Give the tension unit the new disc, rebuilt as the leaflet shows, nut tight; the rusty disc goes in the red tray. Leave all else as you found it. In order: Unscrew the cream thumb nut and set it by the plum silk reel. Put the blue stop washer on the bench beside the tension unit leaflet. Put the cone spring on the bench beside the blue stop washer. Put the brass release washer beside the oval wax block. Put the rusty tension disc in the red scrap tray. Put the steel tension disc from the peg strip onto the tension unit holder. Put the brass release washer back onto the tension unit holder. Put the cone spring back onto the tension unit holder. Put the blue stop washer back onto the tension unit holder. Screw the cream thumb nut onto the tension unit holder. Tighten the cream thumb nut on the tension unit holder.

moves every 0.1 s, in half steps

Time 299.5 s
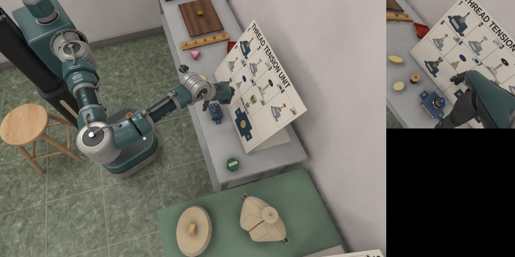C563 R511695371500600500585500553096t515489623i523605625m506605625r490540566l479539560e424647311

R497498503t500505501i501498501m501498500
R489498513500492500500t500511501i501492501m501491500
R478498528500482500500t500512501i500488501m500488500
R469500543500474498500t500512500i500489500m500488500
R463500552500470498500t500512500i500490499m500488500
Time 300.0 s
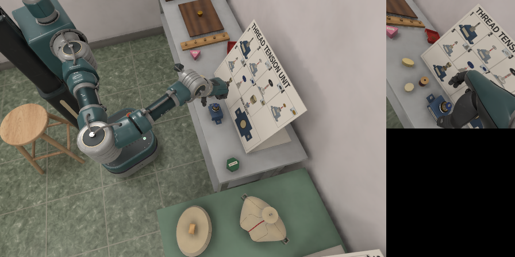C563 R508695376500600500578500562076t515502625i524592626m506594625r490540566l479539560e424647311

R458498558500466500500t500512500i500490500m500488500
R457498558500464500500t500513500i500489500m500488500
R458500556500464500500t500511500i500488500m500488500
R461502553500466500500t500504500i500493500m500497500
R467510543500472502500t500503499i500498499m500498499r500500499l500500499
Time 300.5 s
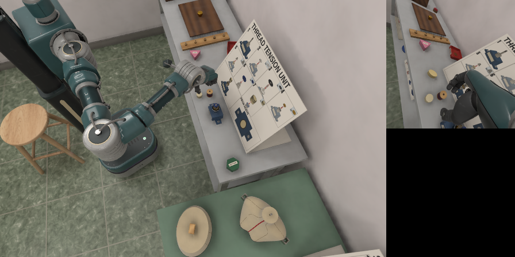C563 R497696392501600500553500585043t515518625i524576626m506577625r490540566l479539560e428647313

R474520535500478502500t500499500i500499500m500499500r500500501l500500499
R483536523500486500500r500500501l499500500
R489552515t500503500i500497500m500498500r500500499l500500499
R491552506t500501500i500499500m500499500r500500499l500500501
R495540503t500502500i500499500m500499500l501500500
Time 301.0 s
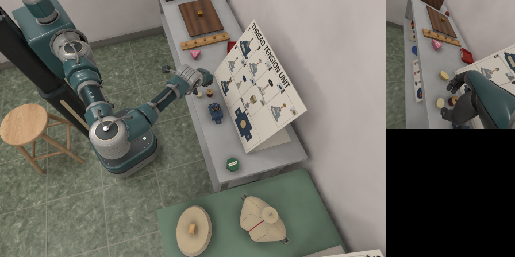C563 R494707396500600499546501589040t515520624i524574625m506575625r490540565l478539559e431647314

R498522500t500505500i500497500m500497500
R498508500t499500500i500499500m500500501r500500501
Rt500504500i500498500m500498500r500501500
Rt500499500i500500501m500499500r500500501
R498500500i500500501
R498510499502502500500i500500499e500506498
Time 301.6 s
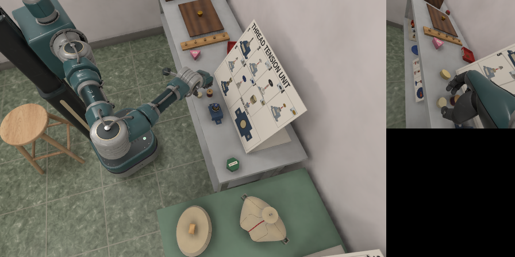C563 R494709396500600500546500589036t515522624i524572626m506573625r490540566l479539559e431647315

R496522499i500500499e499508496
R498528499
R498530500
R496528501
R496520501
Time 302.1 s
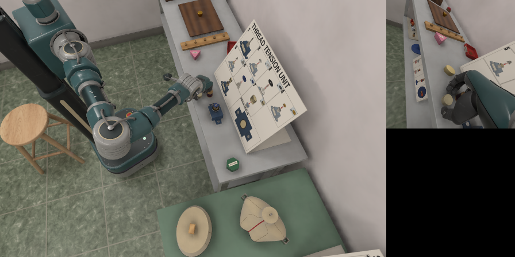C563 R494717396500600500547500588036t515521624i524572625m506572625r490540566l479539559e432648315

R498510500
hold
hold
R496498501500502500500t500502500i500499500m500498500
Rt500505500i500496500m500495500
Rm500495500
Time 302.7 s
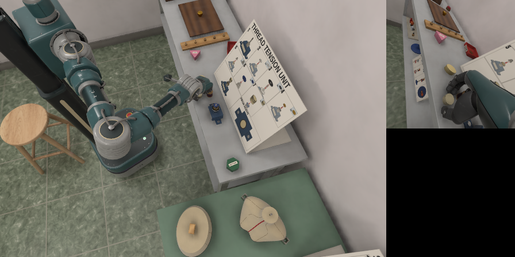C563 R494718396500600501547499588032t515523624i524571625m506570625r490540566l479539559e432648315

R499498502500498500500t500505500i500496500m500495500
Rt500504500i500496500m500495500
Rt500504500i500496500m500495500
Rt500504500i500496500m500495500
Rt500502500i500496500m500499500
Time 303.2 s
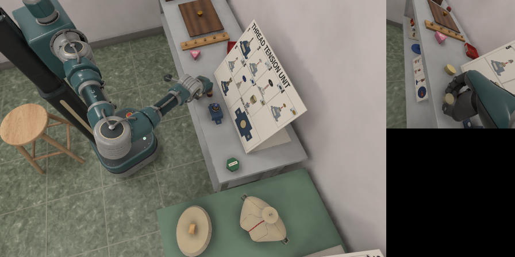C563 R494718396500600501547499588020t515529625i524564625m506563626r490540566l479539559e432648315

R496500501t500499500i500496500
Ri500495500
Rt500509498i499498499m500495498r500500499
Rt501517495i499496498m500492497r500500497l500500498
Rt501514497i499498499m500494498
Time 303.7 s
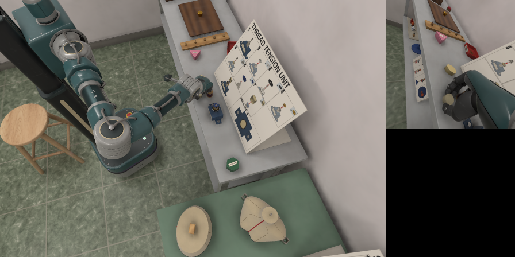C563 R494718396500600501547499588017t515530624i523562625m506562625r490540565l479539559e432648315

R498496500t501514496i499495498m499493497r500500497l501500497
R498486500t501514496m499492497r500500497
R498474500t501514496i499494498r500500497l501501498
R497452503t501515496r500500497l500500498
R498432500t501515495r500500497l500500498
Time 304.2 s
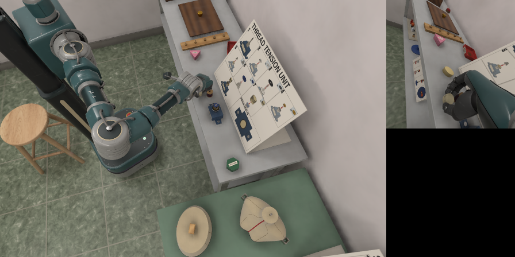C563 R494714396500600501547500588016t515531624i523562625m506562625r490540561l479540555e431648314

R504418493l500500498
R512416481500496500500t501516495i499493498m500491496r500501497l500501498
R527440460498474500500l500501498
R541470441498448500500t501517495i499492498m500490496
R552488427498434500500t501519494m500489496r499501499l500501499
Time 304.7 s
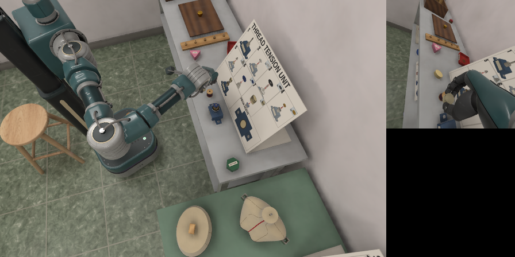C563 R499696388500600500530500595016t515531624i523562625m506562625r491541557l479540552e431648314

R557496420500432500500
R549498430500440500500i499492497r499501499l500501499
R535500450500456500500r500502499
R518500473500474498500
R505500488
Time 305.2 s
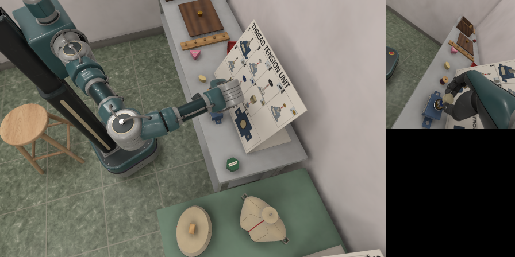C563 R511696373500600501485499599016t515531624i524562625m507562626r490543556l478542551e442648321

hold
R496500499498500500500
hold
hold
R498500500
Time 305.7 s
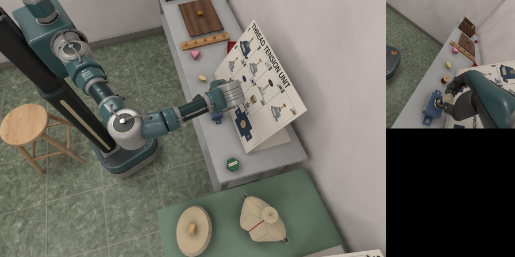C563 R510696372500600500484500599016t515531624i524562625m507562626r490543556l478542551e442648321

R498506499
R498510499
R498512499
R496508501
R496504501
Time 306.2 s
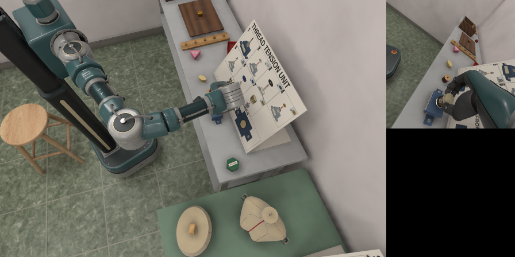C563 R511698372500600500484500599016t515531624i524562625m507562626r490543556l478542551e442649321

hold
hold
R498502500498508500500
R498502500498522500500
R498502500498556499500
R496502501500588498500
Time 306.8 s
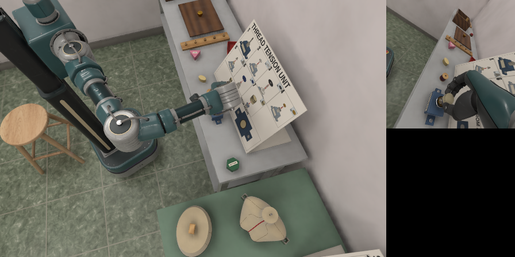C563 R511698372500600500495500600016t515531624i524562625m507562626r490543556l478542551e438648319

R496502499500602500500
R498502499502600500500e440500467
R498502500500594500500
R496502501500588498500t502519494m499489495
R496502501500586498500e481494490
